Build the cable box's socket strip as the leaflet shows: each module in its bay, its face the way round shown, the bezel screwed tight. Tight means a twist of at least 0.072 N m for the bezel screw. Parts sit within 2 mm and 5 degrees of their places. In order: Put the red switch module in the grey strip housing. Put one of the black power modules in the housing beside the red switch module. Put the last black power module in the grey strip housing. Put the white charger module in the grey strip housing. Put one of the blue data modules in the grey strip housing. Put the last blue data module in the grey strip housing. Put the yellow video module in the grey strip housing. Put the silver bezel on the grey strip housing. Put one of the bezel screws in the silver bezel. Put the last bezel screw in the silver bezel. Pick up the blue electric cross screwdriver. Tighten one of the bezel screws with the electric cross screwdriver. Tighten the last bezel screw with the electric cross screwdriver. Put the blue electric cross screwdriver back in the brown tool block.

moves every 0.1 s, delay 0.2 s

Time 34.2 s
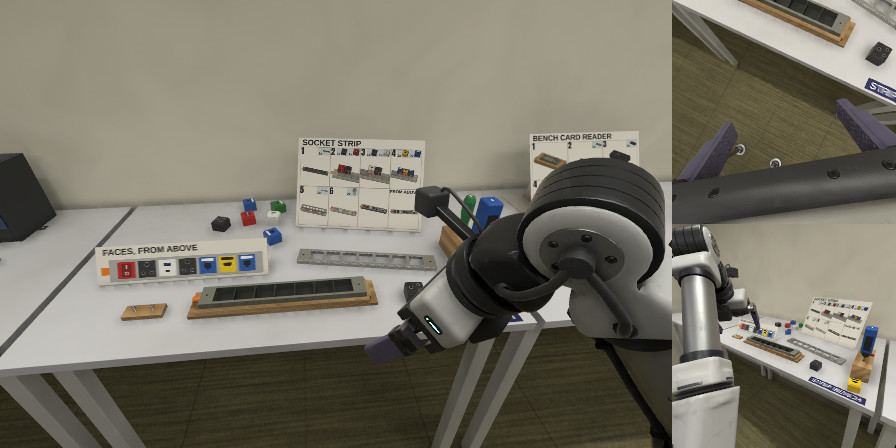C532 R517577312469586542572492569110e580598254

hold
R500497500
R500491500e500491500
R500482500e500482500
R500475500e500475500
R500472500e500472501
R500473500e500473501
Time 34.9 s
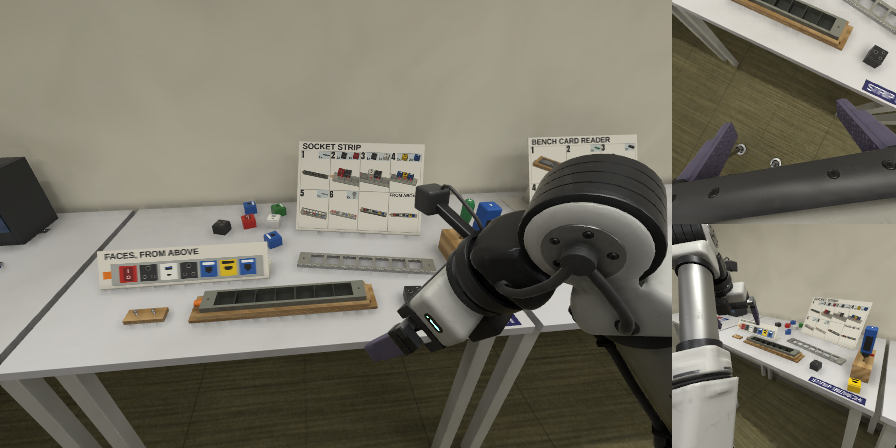C532 R517576313469586542572492569110e581597255

R500475500e500475500
R500478500e500478499
R500483500e499483499
R500492500
R500498500
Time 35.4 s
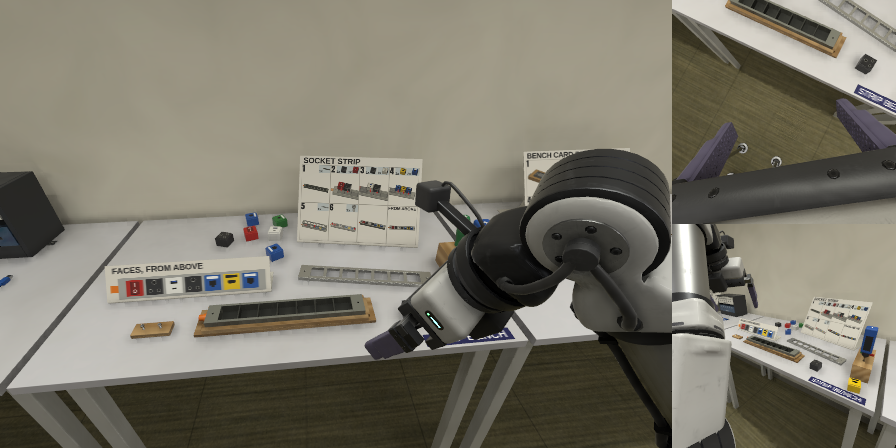C532 R517576313469586542572492569110e581597255

hold
hold
hold
hold
B502501500
B508505498
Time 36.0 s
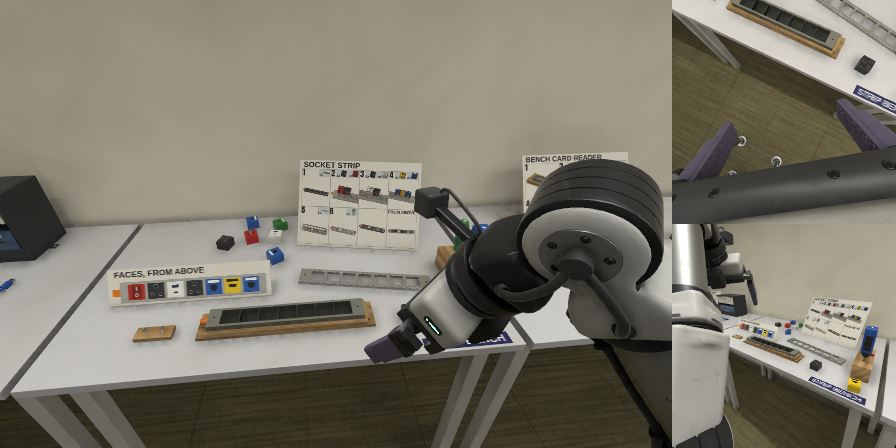C532 R517577313469586542572492569110e580598255

B517510496
B528516494
B538521492
B546526490
B552530489
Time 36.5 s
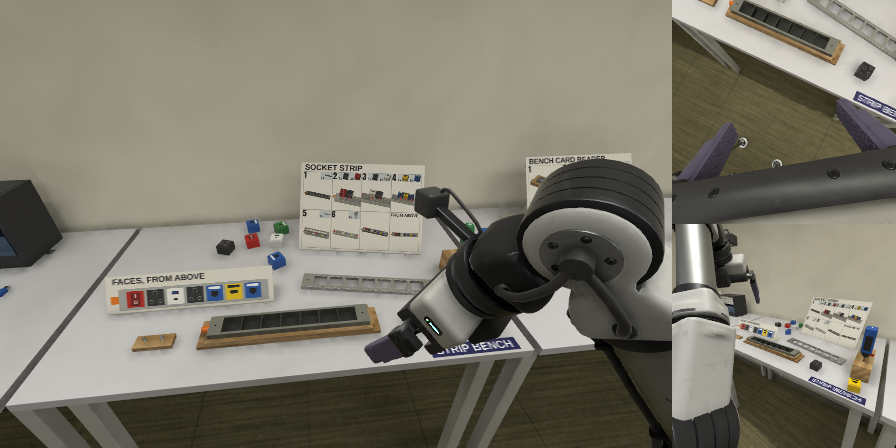C532 R517577313469585542572492569110e580598255

B557533488
B561535487
B563535487
B562535487
B559534487
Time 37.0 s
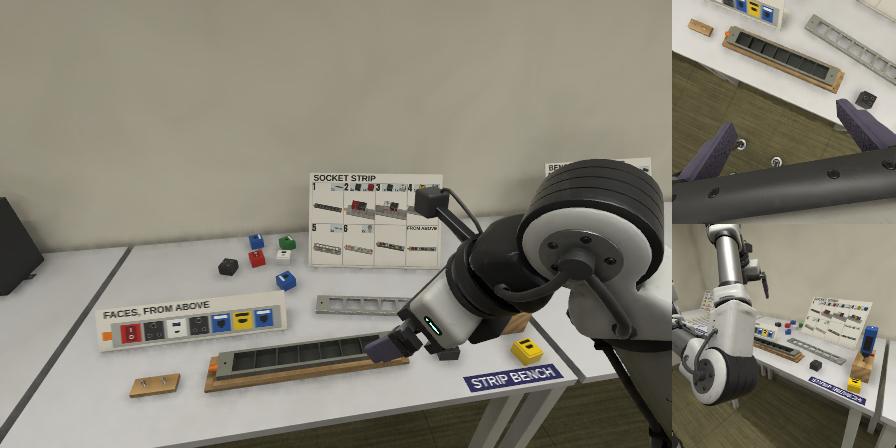C532 R517577313469585542572492569110e580598255

B555532488
B550528489
B543524491
B534519492
B524514495
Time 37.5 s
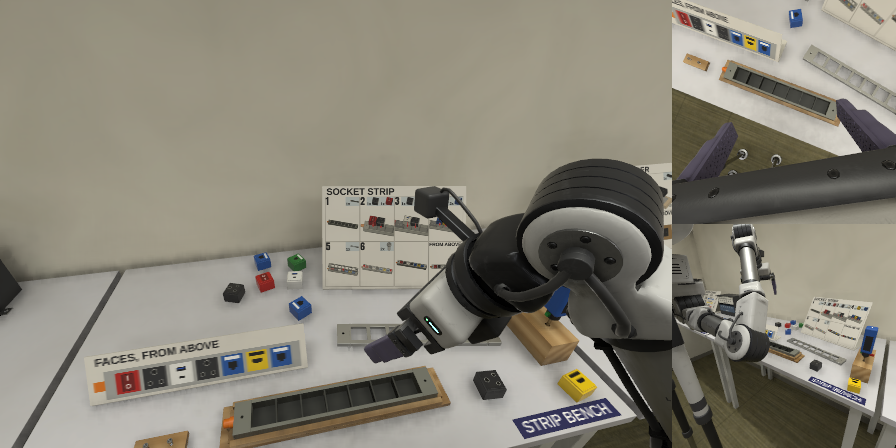C532 R517577312470586542572492569110e581598254

B514508497
hold
hold
hold
hold
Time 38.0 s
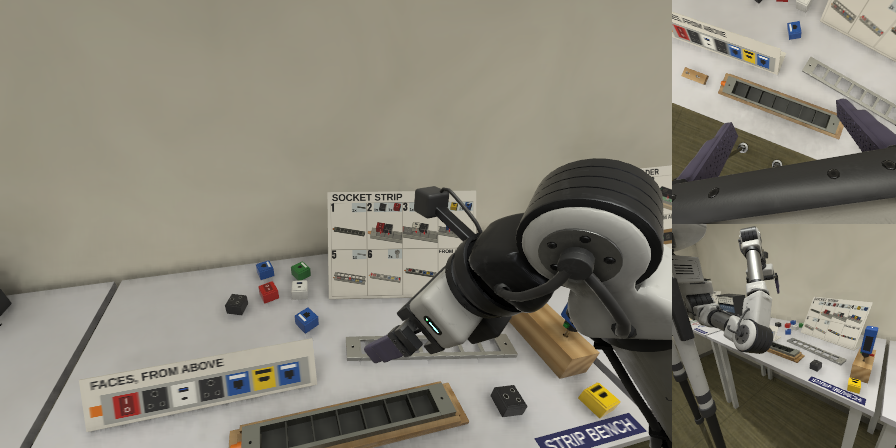C532 R517577312469586542572492569110e580598255

hold
hold
hold
R496501508501505501460e502492494
R491503518501510502460e504481488
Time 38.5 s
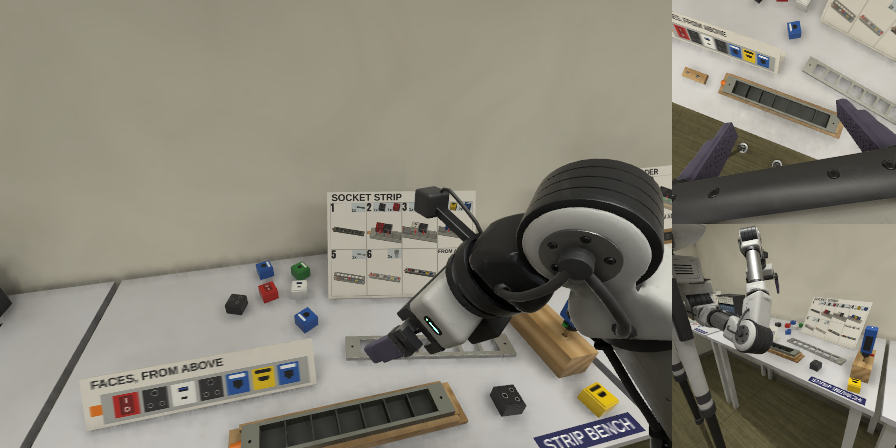C532 R517577313469585542572492569110e580598255

R485507530502514502460e505470486
R480511540503517502500
R477514546503518503464e499475518
R475515548503518503500e496480530
R476514548504517503500
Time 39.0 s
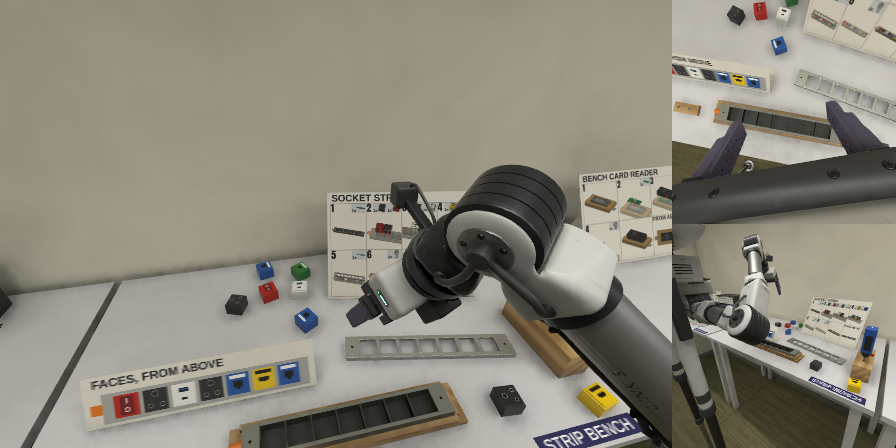C532 R509581328478583551587493549075e581586255

R476514548504517502500
R476515548504517502500
R476515548504517502500
R476515547504518502500
R477515547504518501500
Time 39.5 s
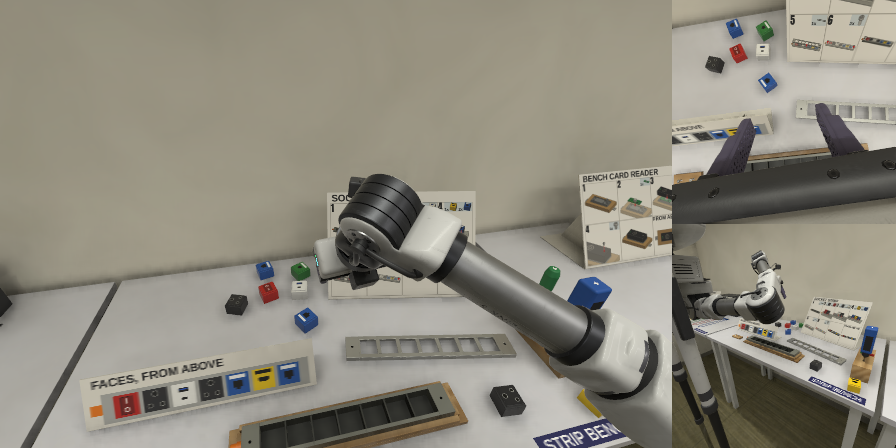C532 R498589352491580560598495522068e576576274

R477516547505518501500
R477517546505518501500
R477518545505519500500
R477519544504520500500
R476521542504520500500
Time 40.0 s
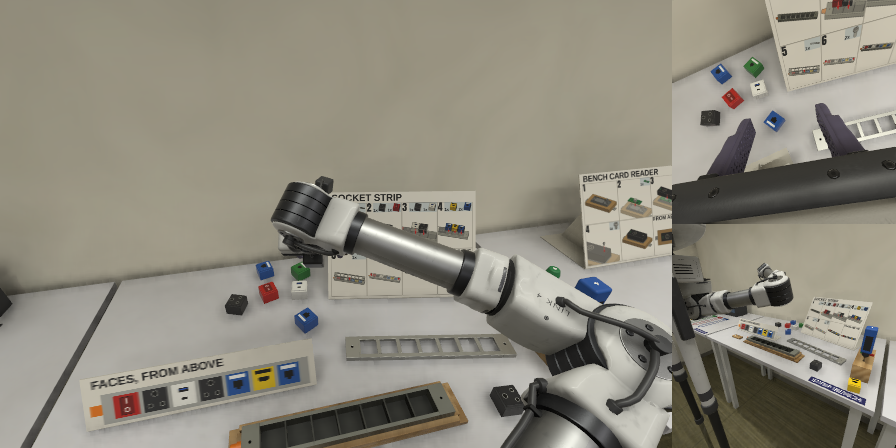C532 R487597376510575565599496490068e561569298

R476523540505519500500
R475525536505519499500
R475527533505519499500
R474531530504519499500
R474534526504519499500
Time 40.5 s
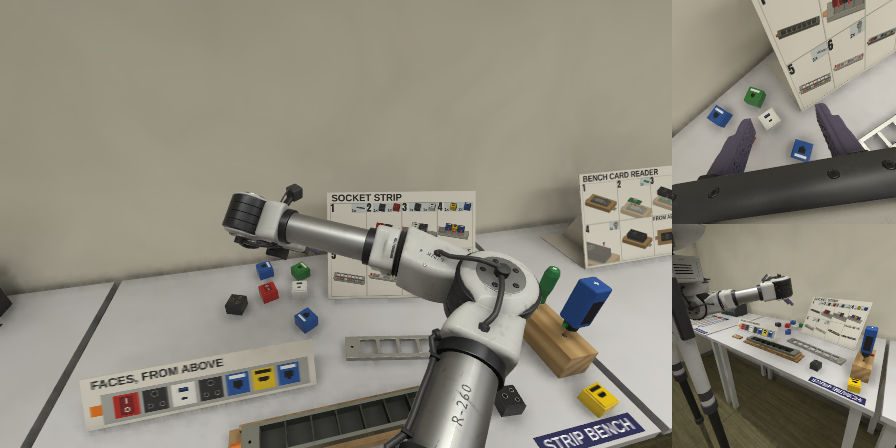C532 R475609395532571563590497457068e538571318

R473537521504519498500
R473541517504519497500e440515520
R473543512504519497500e438516516
R473544509504519498500
R474546505504519498500
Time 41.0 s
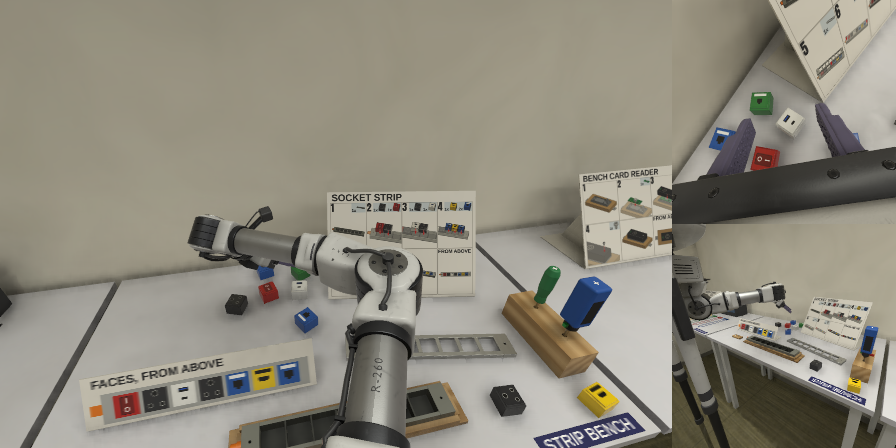C532 R463627406554565553571498430068e510579331

R477546502503518497500
R483538499502514498500
R489527498502510498500
R495514498501505499500
R498506499
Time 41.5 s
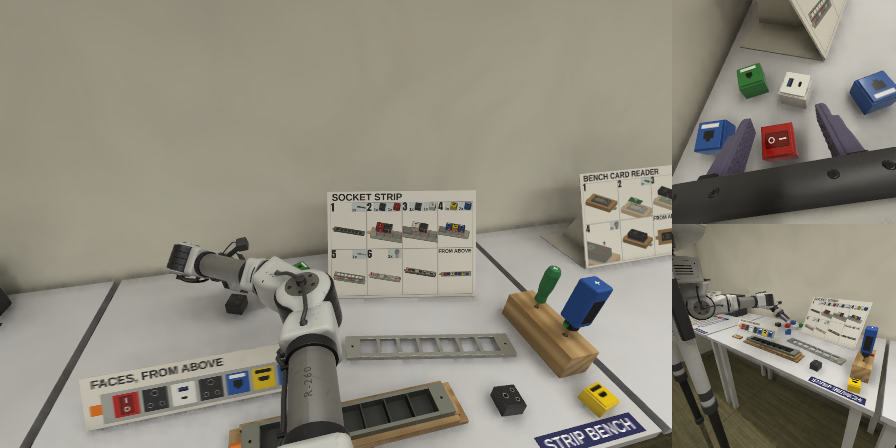C532 R453646408569561539549500413068e484592332

hold
R500500500
hold
R498500504
R495499511500499500500
R494504512
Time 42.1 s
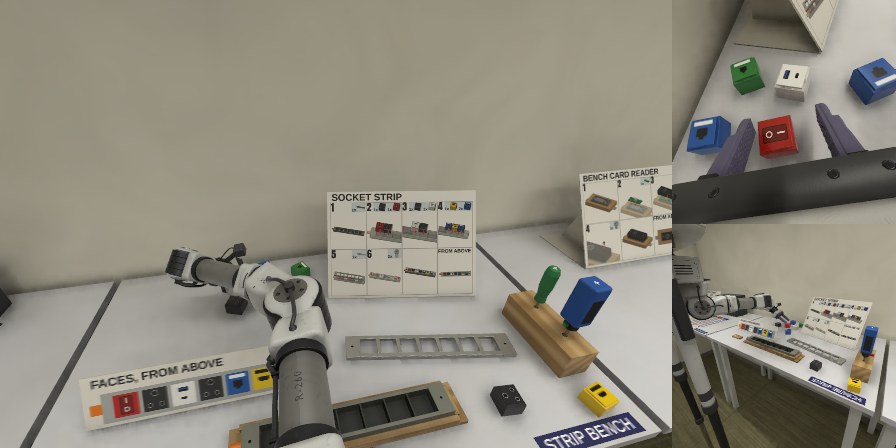C532 R453648407570561538548500412068e482594332

R496513507
R499519502
R500516500
R500510500
hold
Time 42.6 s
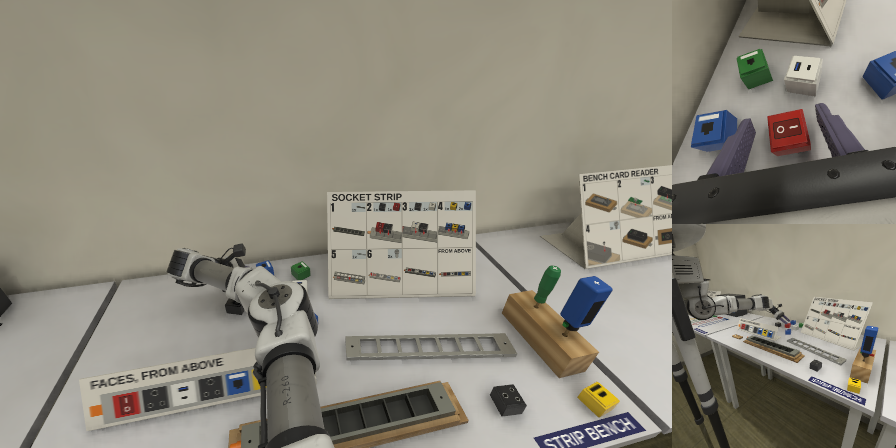C532 R451653411569561538549500413068e477597330

hold
hold
R500500500500500500460
R500500500500500500460
R500500500500500500460
R500500499500500500460
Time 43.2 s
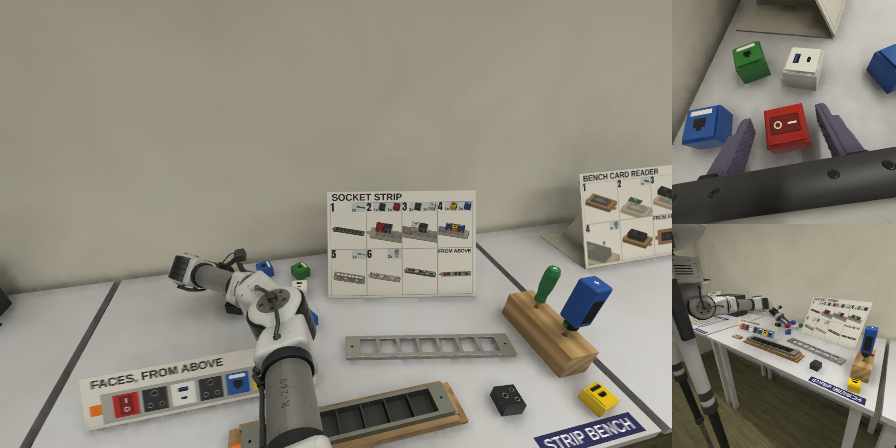C532 R451654411569561539549500413067e476598330

R500500499500500500460
R500500500500500500490
R500500500500500500490
R500500500500500500490
hold
hold
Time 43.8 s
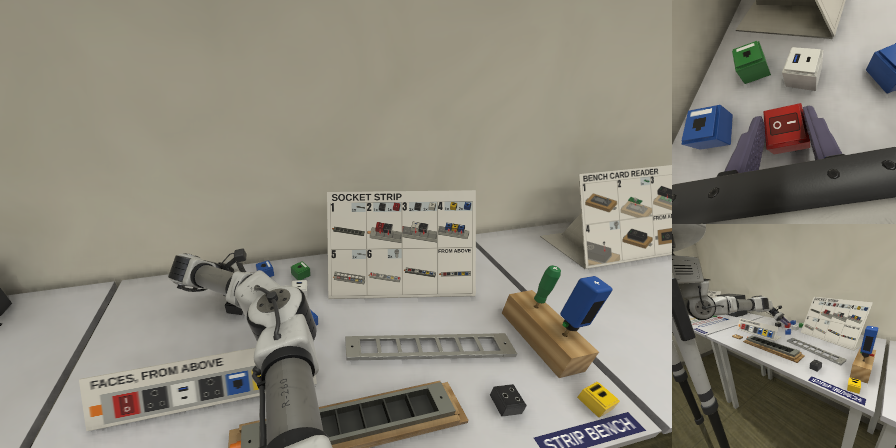C532 R451654411569561539549500413043e477597330

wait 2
R500490500
R500481501500499500500
R500474503500493501500
R499475504500488501500
R501477505500485500500
R501480506500484500500
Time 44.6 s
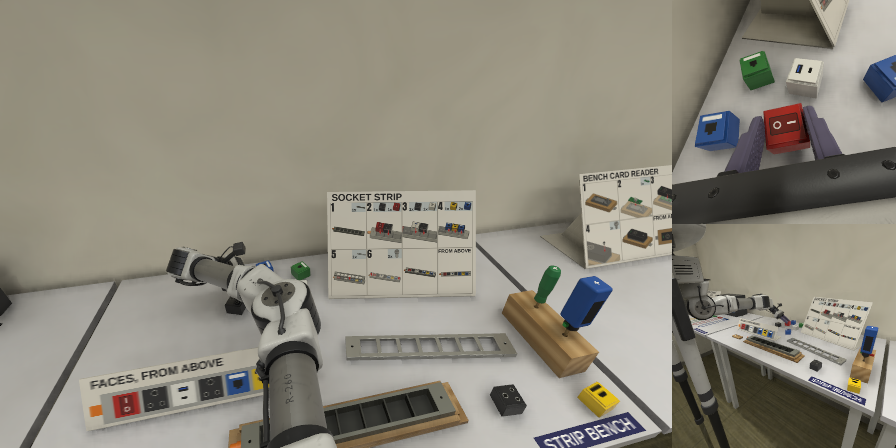C532 R451647412567561543554500416043e483592332

R501482506500483500500
R500483505500483500500
R500484505500483500500
R500485505500484500500
R500489503500487500500
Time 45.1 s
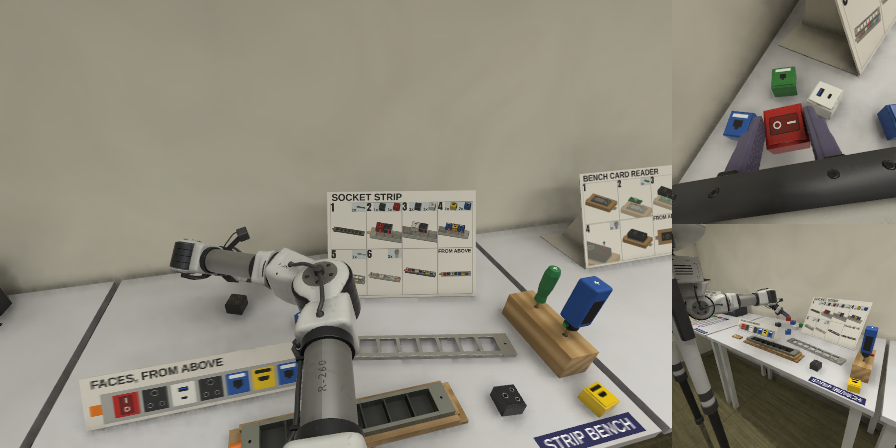C532 R451637414552561560576500435043e498584332

R500492502500490500500
R500496501500494500500
R500498501
hold
hold
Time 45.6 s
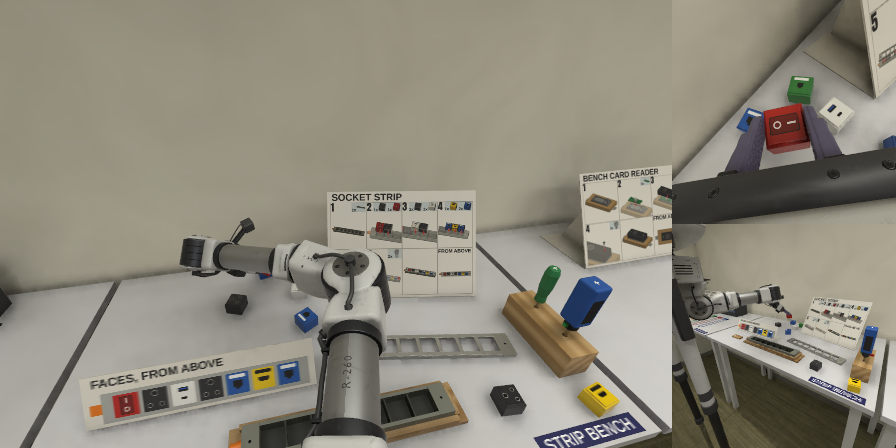C532 R451633415540561569586500449043e505580331

hold
B497498500
B488492500
B476484501
B464476501
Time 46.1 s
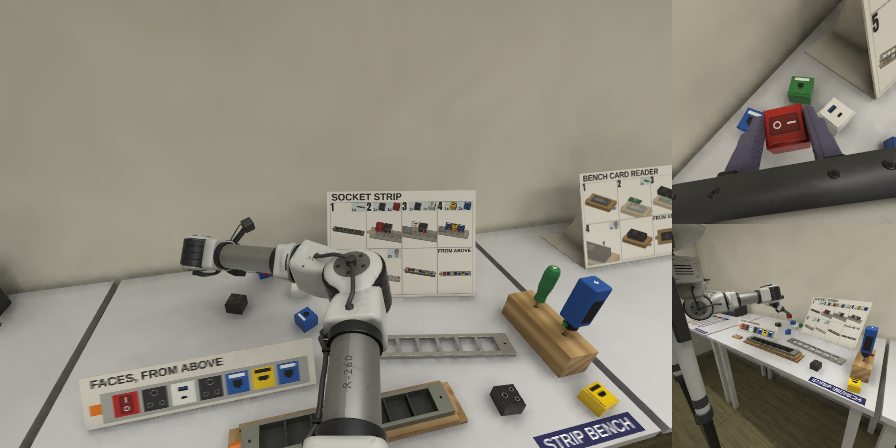C532 R451633415540561568586500449043e506580331

R502497498500500501500 B454470501
B448466501
B446465501
B448466501
B453469501
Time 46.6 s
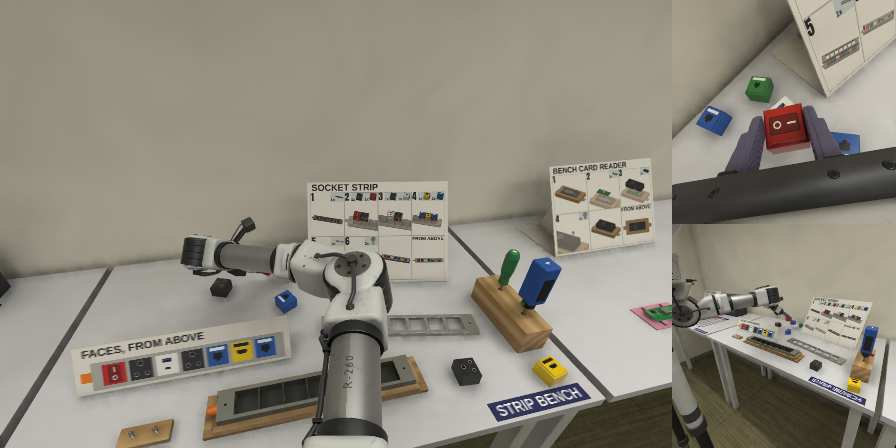C532 R451633415540561568586500449043e505580332

B461475501
B472482500
B485491500
R498502501
hold
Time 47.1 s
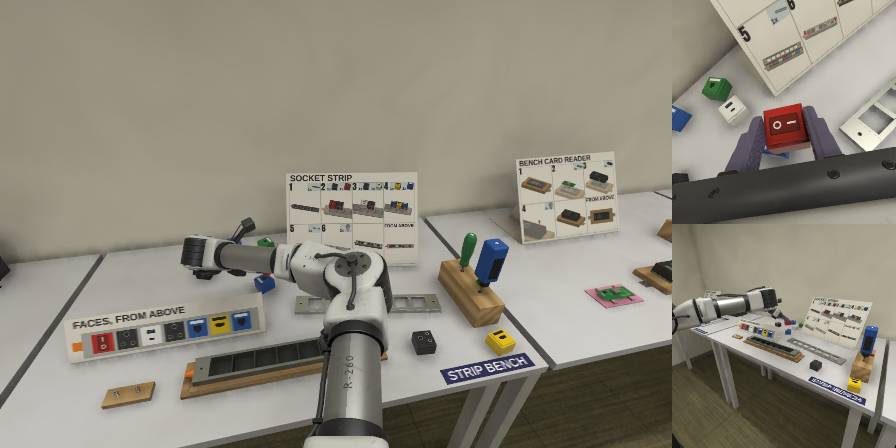C532 R451632416540561568586501449043e505581332

hold
hold
hold
hold
hold
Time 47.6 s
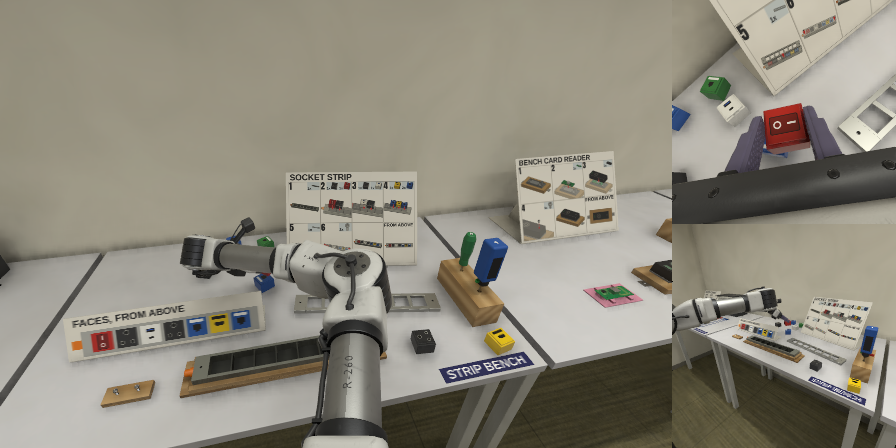C532 R451633415540561568586500449043e505581332

hold
R500499500500499500500
R502497503500495500500
R505492506500490500500
R511484511500485500500
R516477514500481500500
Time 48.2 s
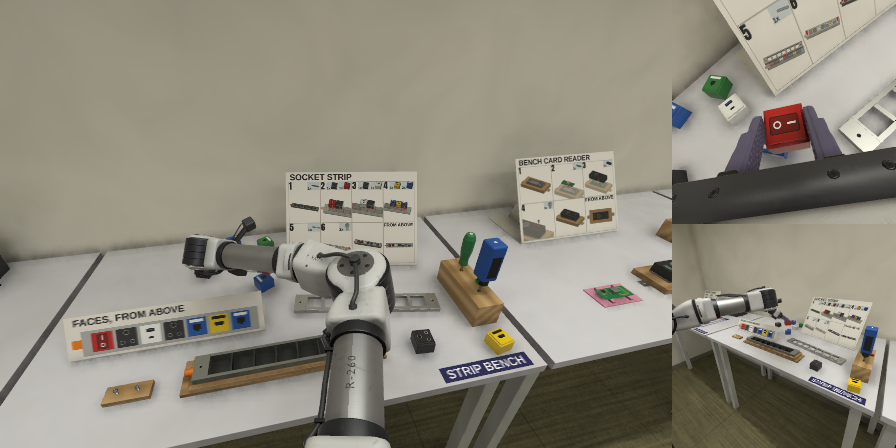C532 R452632416535561571589500455043e509579331

R519474515500480501500
R519473514500480501500
R518474511500480500500
R516475507500479500500
R513477502500480500500
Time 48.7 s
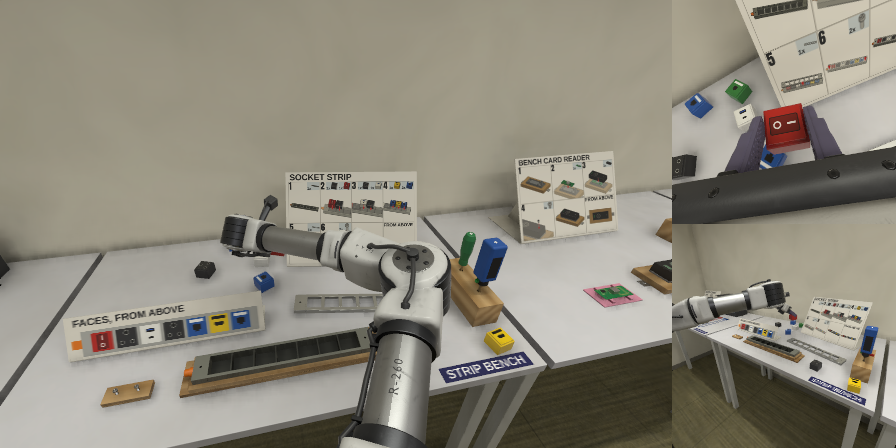C532 R460619423510561578599500487043e528572324

R509480497500480501500
R505484492500480501500e528491482
R502487487500480500500
R498490482500480500500
R495493478500480500500
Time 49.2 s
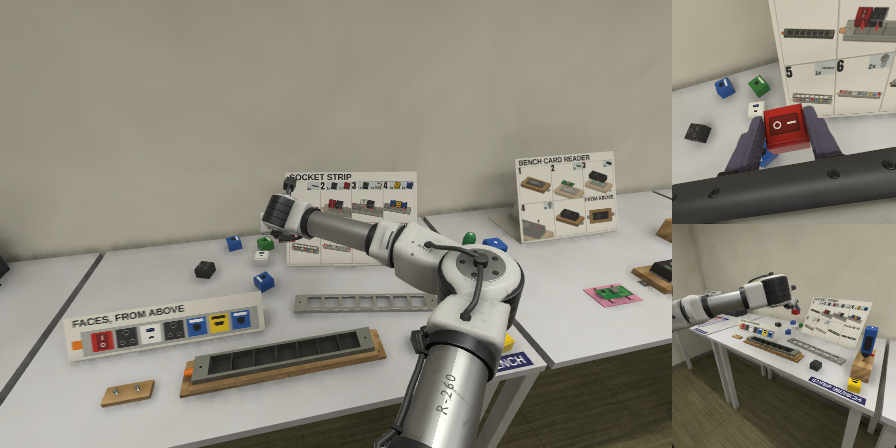C532 R464610420482561577597500523043e543568315

R492497474500479501500
R490499471500479500500
R488502468500480500500
R486504465500480500500
R485507463499480501500
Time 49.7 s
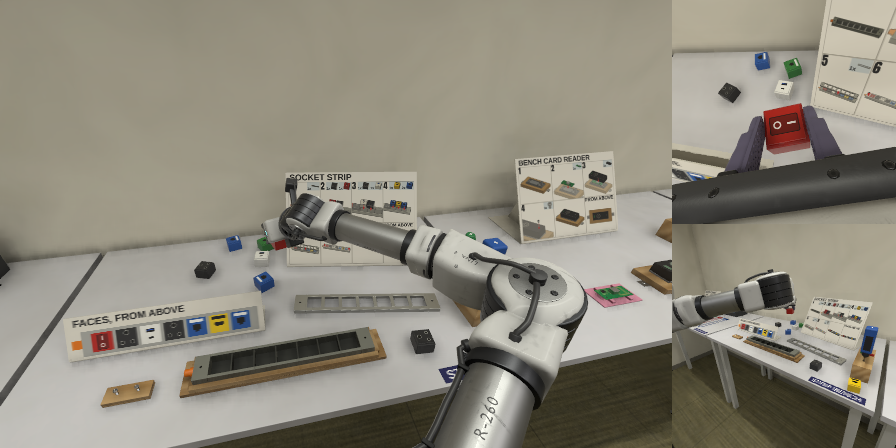C532 R460608407457561566583499555043e553568307

R485509463499479501500
R485511462500479500500
R485514461500479500500
R485516462500480500500
R485518462499480500500
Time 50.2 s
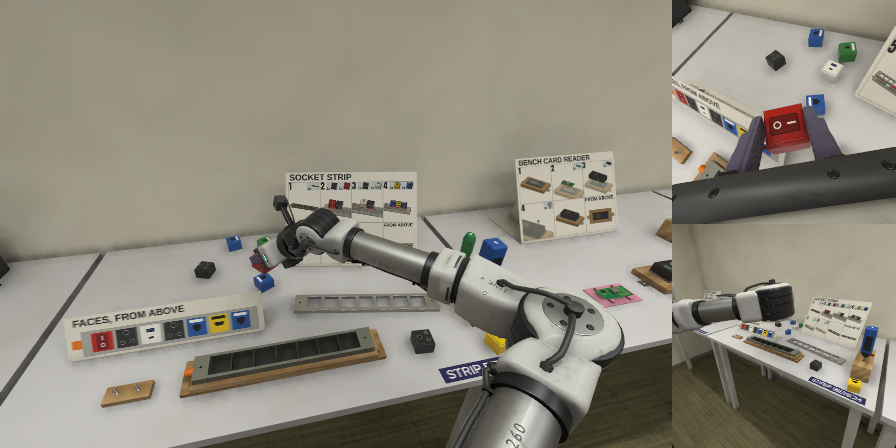C532 R453613388436561547559500581043e560576301

R487520463499479500500
R489522465500479500500
R489524466500479500500
R490525467500480500500
R492526470500480500500
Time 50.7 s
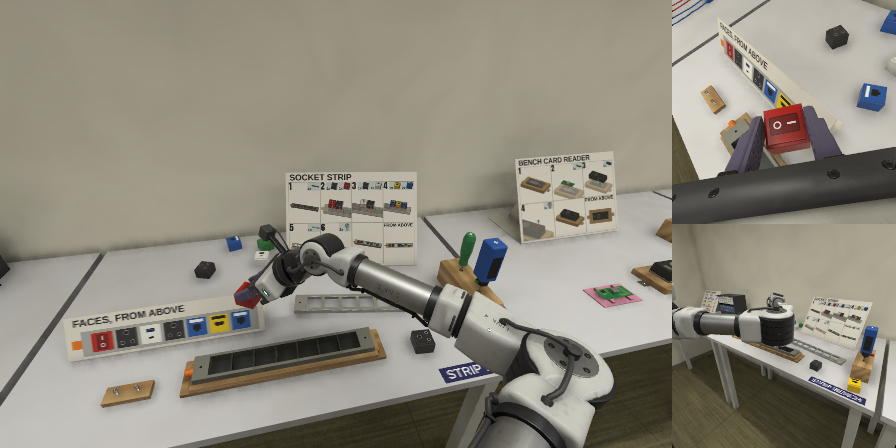C532 R446624370424561522527500596043e561592300

R494526472500480500500
R495524475499479500500
R496521479499480500500
R498515486500484500500
R499509492500488500500
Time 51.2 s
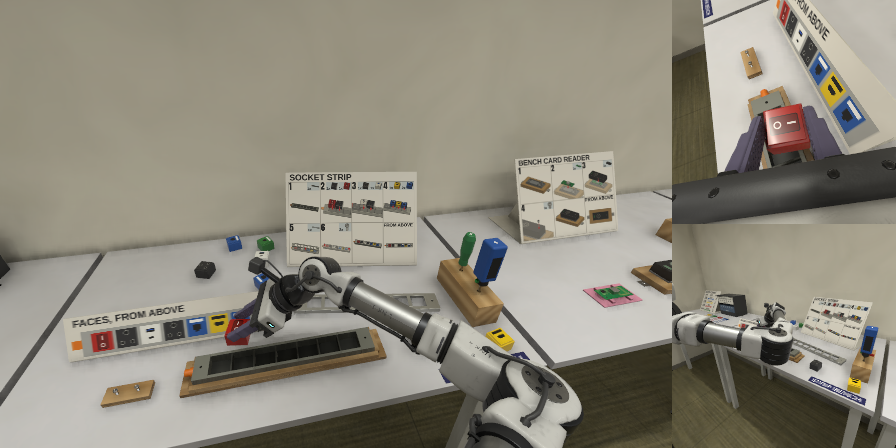C532 R443636356421561494492500600043e558606300

hold
R500501499500498500500
hold
hold
hold
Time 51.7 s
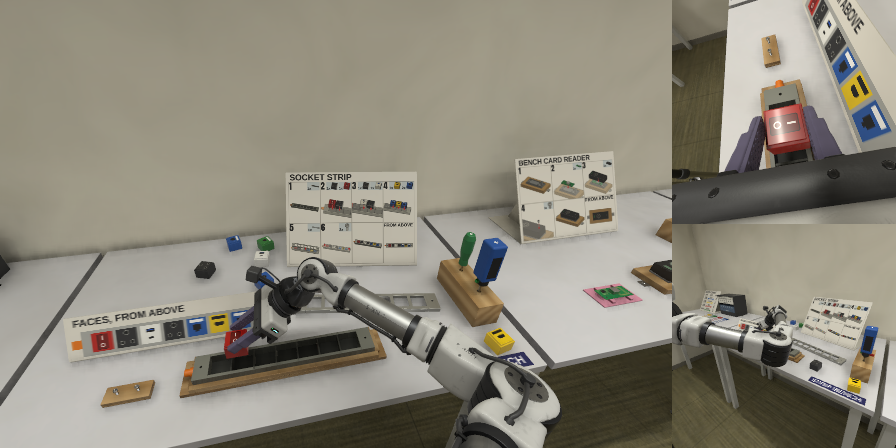C532 R442638354422561485482500598043e556608302

R488504496
R477508492
R473509490500499501500
R479509492
R488511495
R495513498
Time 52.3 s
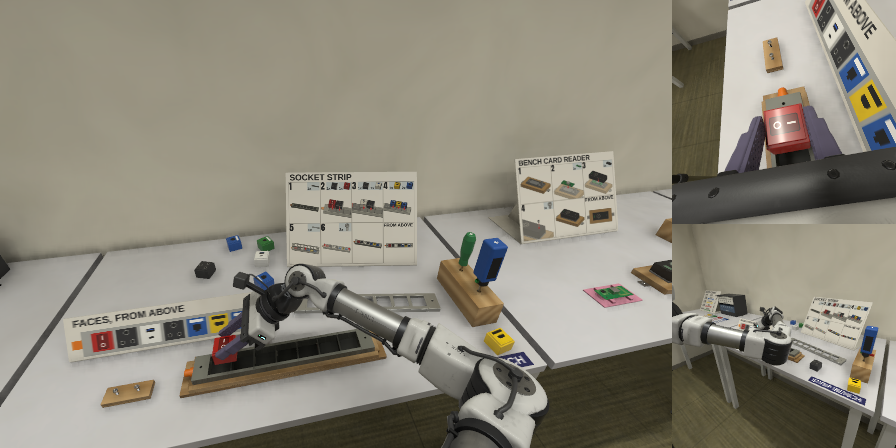C532 R434641351422561485481500598043e552610305

R500509500
R500504500
hold
R500500500
hold
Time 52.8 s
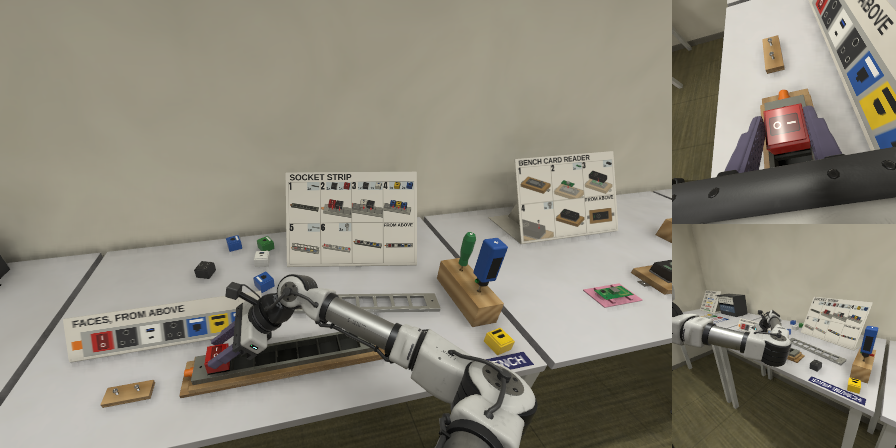C532 R432645351422560485481500598043e551612305

hold
R501500500
R501502500
R500504500
R500506500
R500506500
R500506500
R500506500
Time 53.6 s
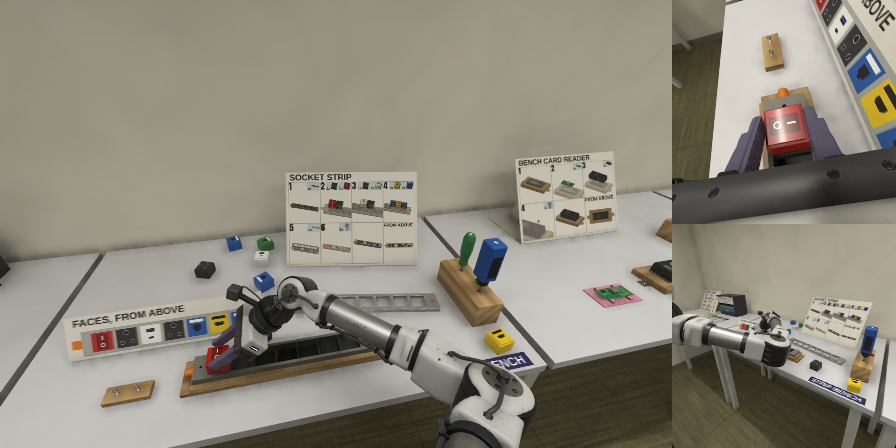C532 R432647351422560485481500598043e551613305

R500506500
R500506500
R500506500
R500506500
R500504500
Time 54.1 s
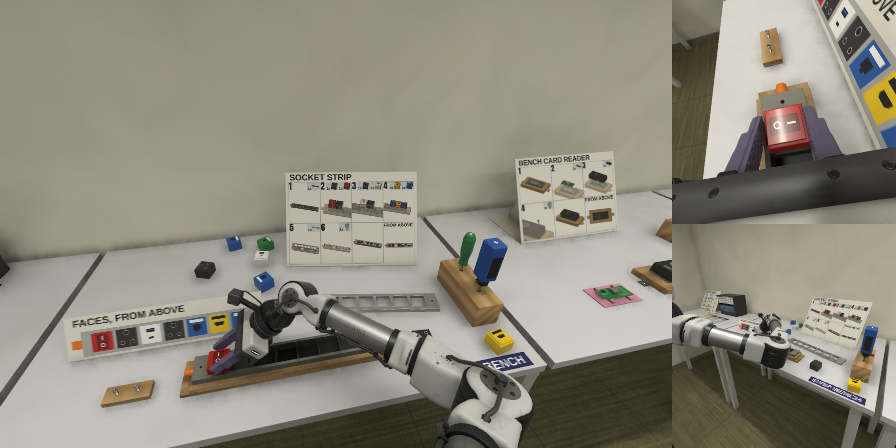C532 R432650351422560485481500598043e551614304

hold
hold
R500500500500500500515
hold
hold
hold
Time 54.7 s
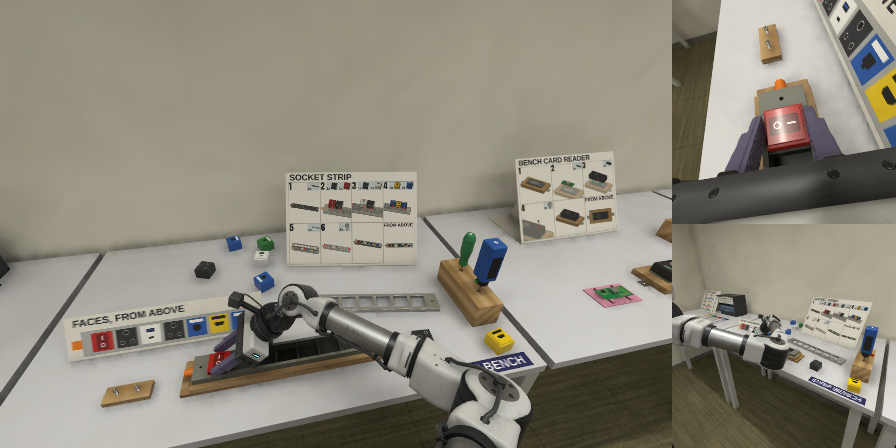C532 R432652351422560485481500598045e550615304

hold
hold
R500489500
R502478501500501500510
R513476505500507500500
R525483509500514500500
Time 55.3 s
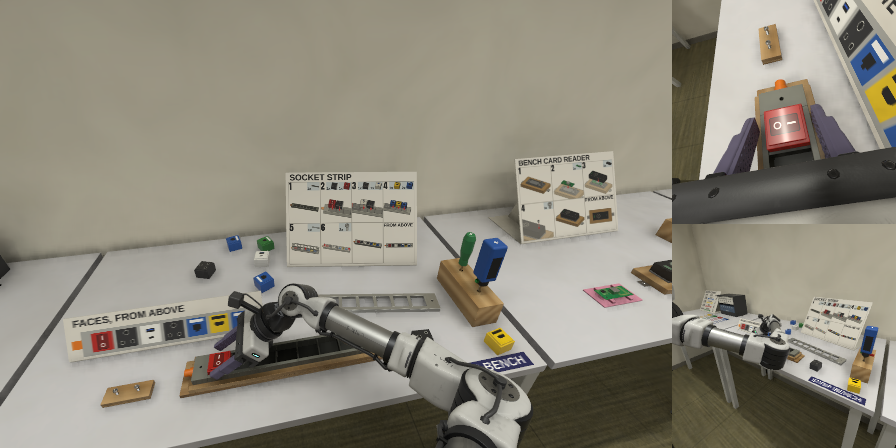C532 R432649351422560485481500598058e551612304

R534486513500518500500
R537488514500519500500
R540489515500519499500
R542491514500519499500
R544492514500519500500
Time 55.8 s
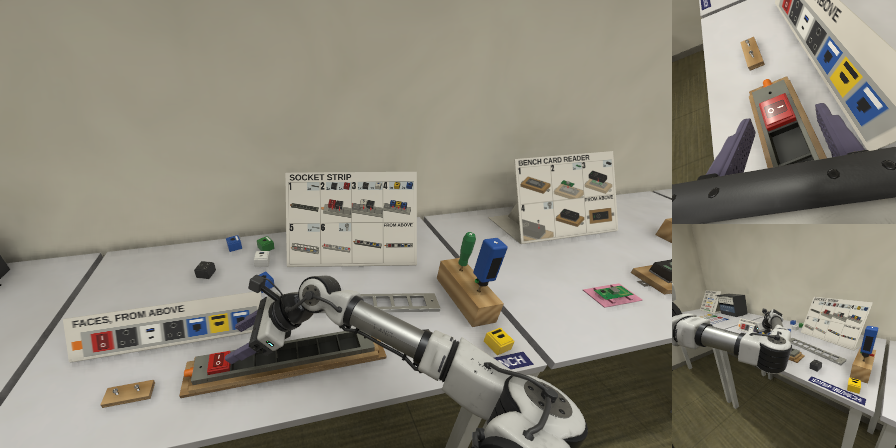C532 R447640356421561506507500600068e564606292

R545494514500519500500
R545495515500519500500
R546497514499519499500
R547499513499519499500
R548501513500519500500
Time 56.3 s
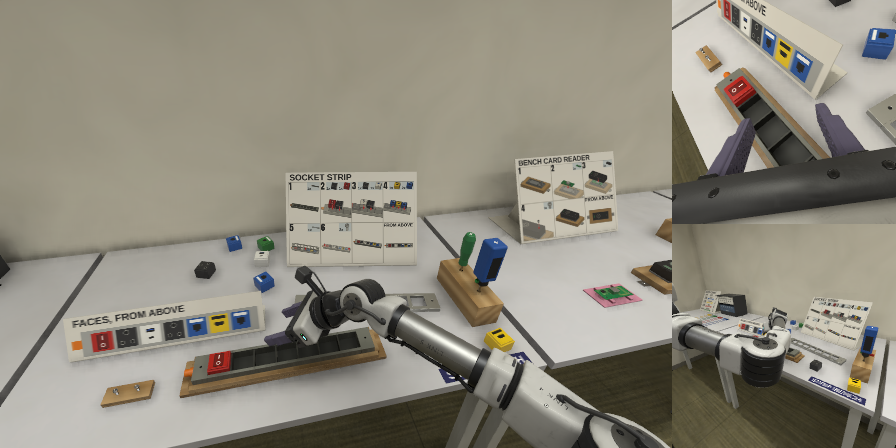C532 R469637363427561532540500592068e575599276

R548502512500519500500
R549502511500520500500
R549503510500520499500
R550504509500519499500
R550505509500519499500
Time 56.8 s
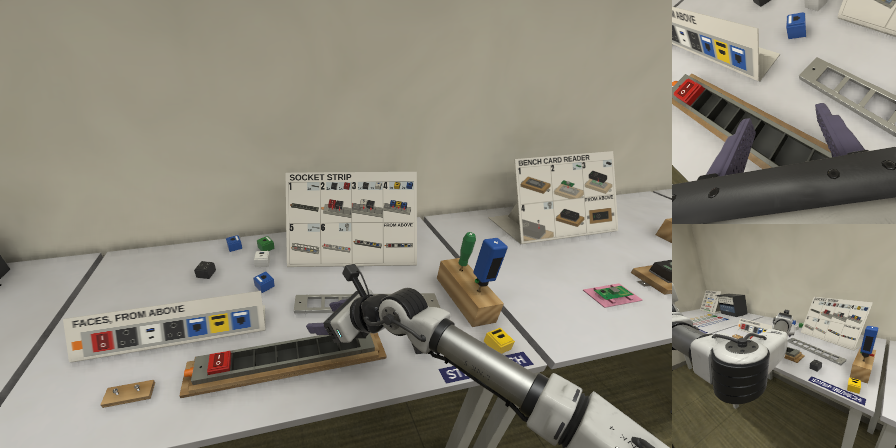C532 R494637368442561554568500573068e580593261

R551506507500519500500
R551507505499520500500
R551507504499520500500
R550507502500519499500
R550508500500519499500
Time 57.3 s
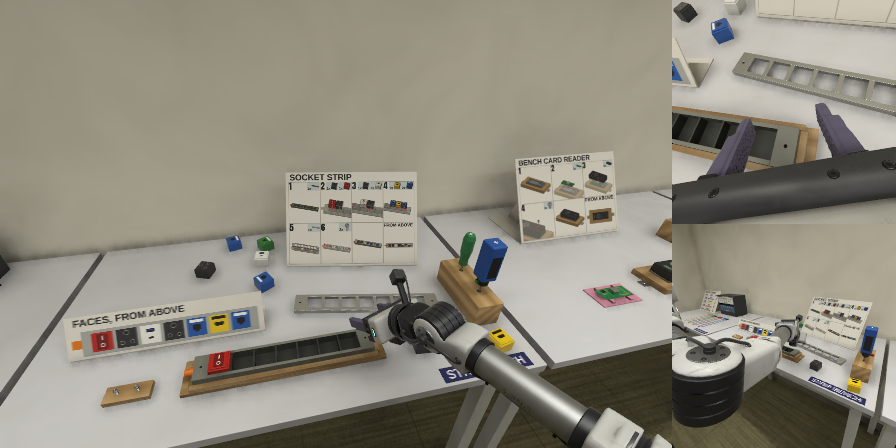C532 R520640372463562569589501546068e582593249

R548508499500520500500
R544508498500519500500
R535507497499515500500
R525505497499510499500
R513502499500505499500
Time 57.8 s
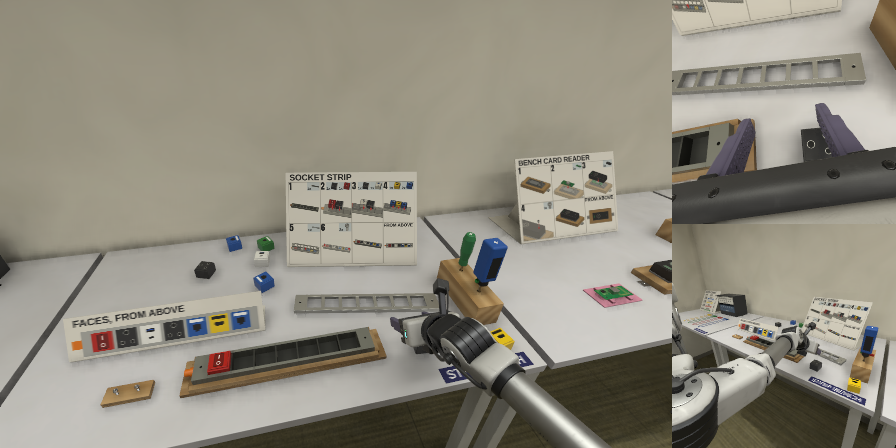C532 R543644371488562577599500515068e581602239

hold
hold
hold
R501506497
R502513495500498500500
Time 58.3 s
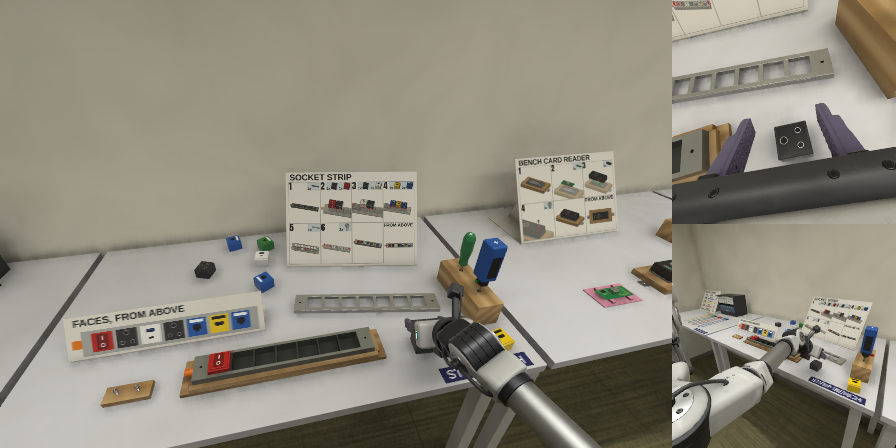C532 R548645370493562578600500509068e580603238

R502519496
R501521498
R499519500
R499514500
hold
